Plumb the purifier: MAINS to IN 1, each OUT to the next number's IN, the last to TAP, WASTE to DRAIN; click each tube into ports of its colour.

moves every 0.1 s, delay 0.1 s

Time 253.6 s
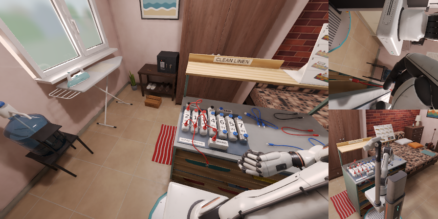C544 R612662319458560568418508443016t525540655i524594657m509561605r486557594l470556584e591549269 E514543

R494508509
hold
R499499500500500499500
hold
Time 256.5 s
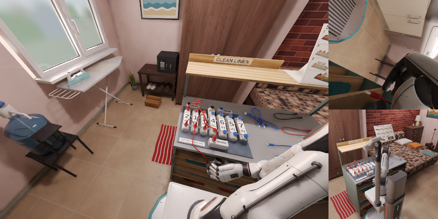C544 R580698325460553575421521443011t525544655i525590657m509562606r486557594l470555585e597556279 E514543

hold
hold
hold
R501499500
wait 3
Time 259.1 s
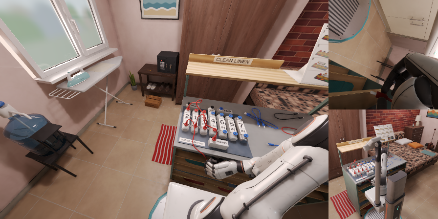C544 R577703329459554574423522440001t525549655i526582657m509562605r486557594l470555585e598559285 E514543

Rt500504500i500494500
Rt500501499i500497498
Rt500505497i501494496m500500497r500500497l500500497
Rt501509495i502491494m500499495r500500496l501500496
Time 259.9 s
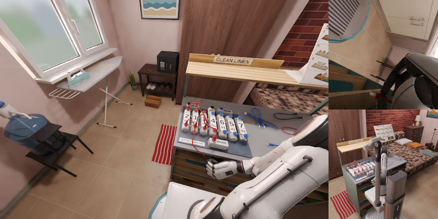C544 R577703329459554574423522440000t525550655i526578657m509561598r486557587l470557578e598559285 E514543

Rm500500496r500501496l500501497
Rt501512494m500500496r500501496l500501497
Rt501509496i502492496
Rt500503499i500497499m500500501r500500501l501499501
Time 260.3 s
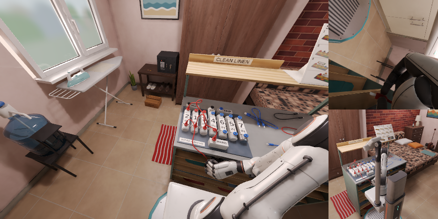C544 R577703329459554574423522440000t525550655i526579657m509561593r486558583l470558575e598559285 E514543

Rt500499500i500501500m500500503r500499503
Rt500498500
Rt500497500i500502500r500500501l500500501
Rt500496500i499506500m500500503r500500502l500500502
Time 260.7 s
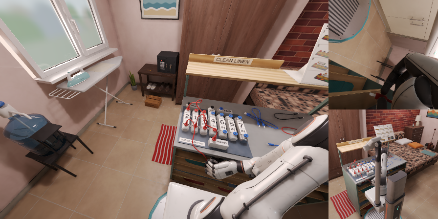C544 R577703329459554574423522440001t525548655i526580657m509561596r487557585l470557577e598559285 E514543

Rt500493499i499510499m500501505r499501504l500499505
Rt500496499m500501507r499501505l500499505
Rr499501505l500499505
Rr500500503
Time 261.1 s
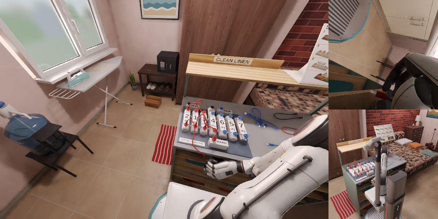C544 R577703329459554574423522440011t524543654i525589657m509562602r486558590l469556582e598559285 E514543

Rm499500502r500500502l501500502
Rm499500502r500499502
R500499499
R502497495m500500501
R504494491
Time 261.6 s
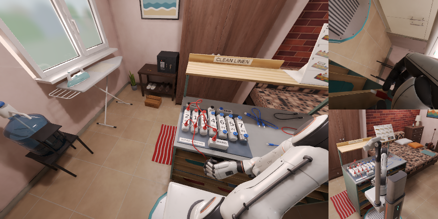C544 R577703328459554573423522440011t524543654i525590657m509562605r486557594l470555584e598559284 E514543

R505492490
R505492490
R505493490
R505493491
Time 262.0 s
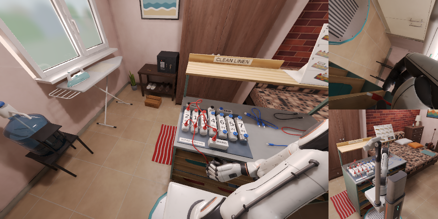C544 R580699324459554574423522440011t524543654i525590657m509561605r486557594l470556584e597557280 E514543

R503496494
hold
R499500500
hold
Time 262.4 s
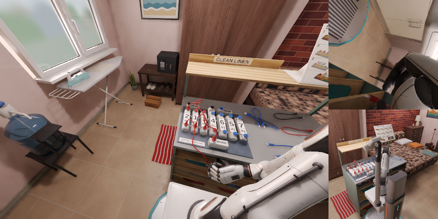C544 R580698322459554574423522440011t524543654i525590657m509561605r486557594l470555584e597556279 E514543

R499500501
R496503504
R492507509
R491508510
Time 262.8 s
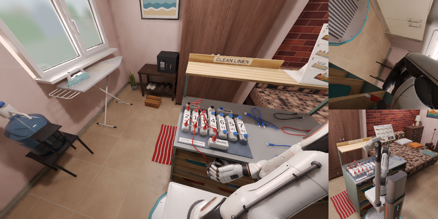C544 R579699324459554573423522440011t524543654i525590657m509561605r486557594l470555584e597556280 E514543

R493506509
R494505508
R495505507
R496504506
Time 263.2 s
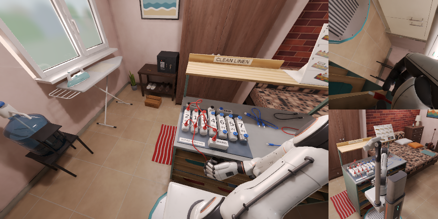C544 R576703328459554573423522440011t524543654i525590657m509561605r486557594l470556584e597559284 E514543

R497503505
hold
hold
hold
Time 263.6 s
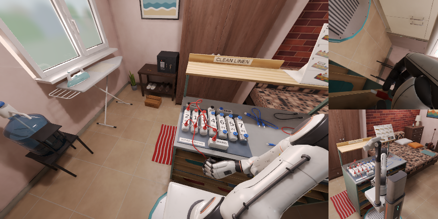C544 R575704330459554573423522440011t524543654i525590657m509561605r486557594l470556584e597560285 E514543

Rt500505500i500495500
hold
Ri500495500
Rt500502501i501495500
Rt500502500i501495500
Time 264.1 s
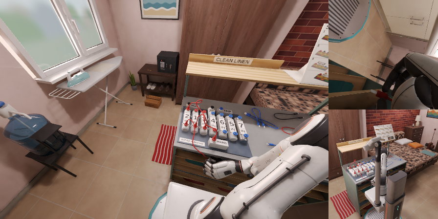C544 R575704330459554574423522440004t524548654i525586657m509561605r486557594l470556584e597560285 E514543

Rt500503500i501494500
Rt500504500i500494500
Rt500501499i500498498
Rt501505497i501495496m500500497r500501497l500500497
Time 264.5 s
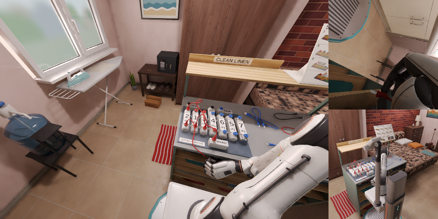C544 R575704330459554574423522440001t524549655i526581658m509561605r486557594l470556584e597560285 E514543

Rt501509495i502491494m500500495r500500496l501500496
Rr500500496l501501496
Rt501510496i501490496m500500495r500500496l501501496
Rm500500496r500500496l501501496
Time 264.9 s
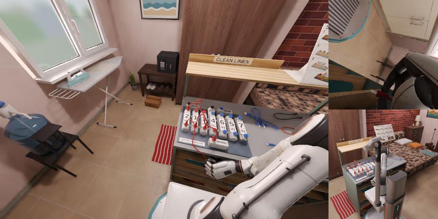C544 R575704330459554574423522440000t524550654i526580656m509562600r486557590l470556580e597560285 E514543

Rm500500496r500501496
Rm500500496r500501496l500501497
R499497496500501501500t502517492i503485491m500500496r500501496l500501497
R499491490498502503500t504525487i505478486m500500496
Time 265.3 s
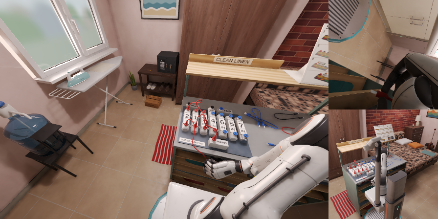C544 R575704330459554574423522440000t524550654i526580656m509562595r486558584l470557576e597559285 E514543

R498483482497502505500i505477485m500501497r499501497l500501498
R496476476496501506500t504525486i505476485m500501497r499502498l500501498
R491467474494498508500t504525487m500502498l500501498
R484457477491494509500m500501498r500502498
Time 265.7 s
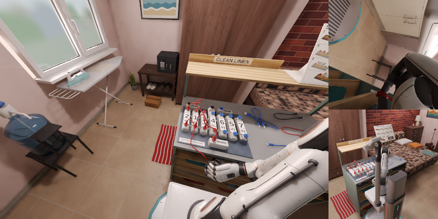C544 R574695321456554572420513441000t524551654i526579656m509563590r486559581l469559573e594554278 E514543

R480451483491491508500
R477447488491489506500
R476445493493489505500
R475445497495492504500
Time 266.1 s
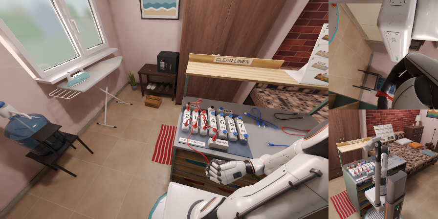C544 R567677314445558560426499433000t524551654i526579656m509564589r486560580l469559572e581545273 E514543

R475446499498495504500
R475444502
R475444505500498503500
R475445508
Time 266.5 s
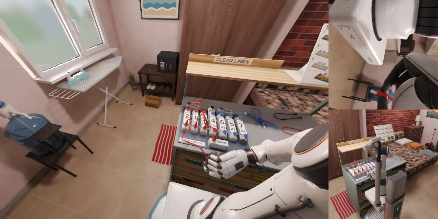C544 R555651313440560553431494428000t524551654i526579656m509564589r486560580l469559572e556536258 E514543

R475446512
R475445516
R476447520
R477449524
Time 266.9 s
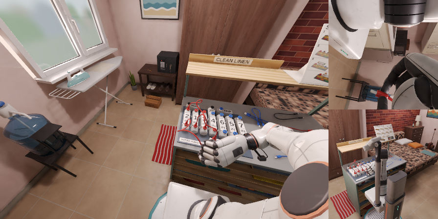C544 R545628319440561552431494428000t524551654i526579656m509564589r486560580l469559572e542536245 E514543

R480452530
R484454536
R492458543
R501465548
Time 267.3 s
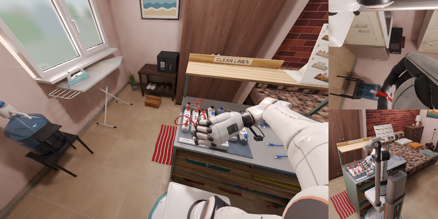C544 R538610330439561551432493427000t524551654i526579656m509564589r486560580l469559572e542536243 E514543

R510474552502502502500
R518482553502505502500
R526490550502508501500
R533497546502513501500
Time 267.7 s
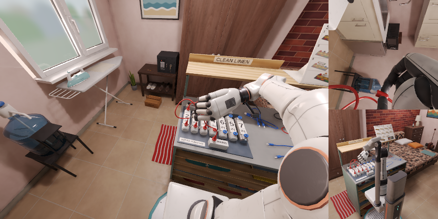C544 R541599351440560552430492429000t524551654i526579656m509564589r486560580l469559572e551536257 E514543

R539503540502515501500
R545509533503514500500
R548517528503511500500
R548524525503508500500
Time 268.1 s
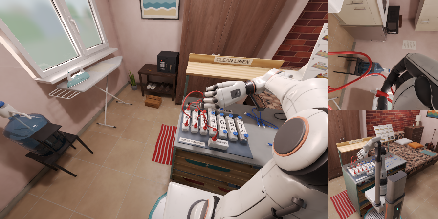C544 R557600370449560562419492441000t524551654i526579656m509564589r486560580l469559572e559538268 E514543

R545531525504505500500
R539537524505503500500
R532544524505502500500
R525549523504502500500
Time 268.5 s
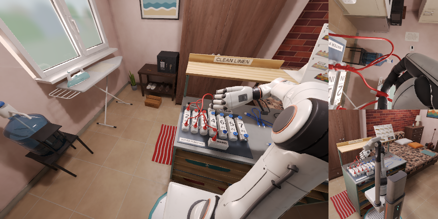C544 R578615382452556568416493447000t524551654i526579656m509564589r486560580l469559572e575547284 E514543

R518553523503502499500
R511554524502502500500
R496546526
R476534528501502500500
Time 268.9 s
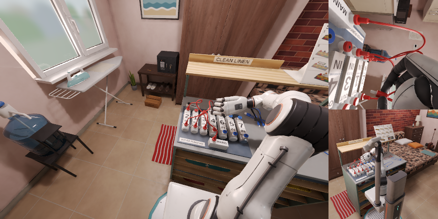C544 R584637392452553570415493447000t524551654i526579656m509564589r486560580l469559572e583557297 E514543

R465519532500502500500
R467508536
R474501534
R478498526
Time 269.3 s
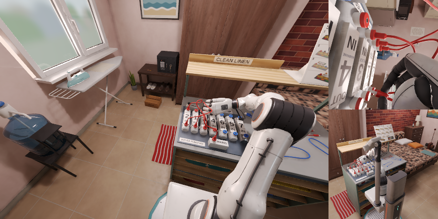C544 R573645405452553570415492448000t524551654i526579656m509564589r486560580l469559572e581561303 E514543

R481498517
R482498509
R486498503501501500500
R493498500
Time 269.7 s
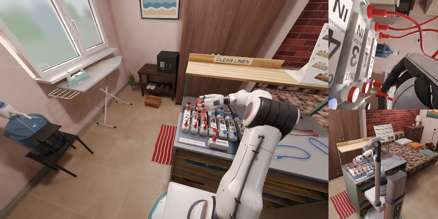C544 R564645413453554570415493448000t524551654i526579656m509564589r486560580l469559572e577562306 E514543

hold
hold
hold
hold
hold
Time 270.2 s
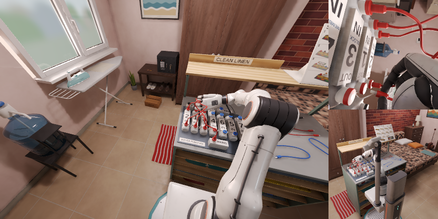C544 R563644414453553571414493449000t524551654i526579656m509564589r486560580l469559572e577562306 E514543

R499500498
hold
R500499499
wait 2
R499502498501500499500
